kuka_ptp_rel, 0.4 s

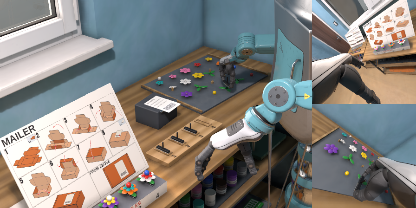R joints -40 11 28 129 -7 -71 66, 175 -489 63, 0 -1 -100, 28 -96 1, 32, tips 15 12 124, 15 75 125, 7 44 65. L joints 39 98 -42 129 68 -47 37, 408 387 294, 0 1 -100, -99 12 0, 96, tips 15 12 123, 21 -106 124, 4 -106 125. Torso joints 332. Base. Camera 654 1257 971, -9 -87 -49, -99 13 -4

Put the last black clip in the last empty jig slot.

R: PTP_REL {A1 4.94, A2 2.03, A3 -16.05, A4 4.67, A5 -9.80, A6 -6.24, A7 0.42}
R: GRIP(17.5)
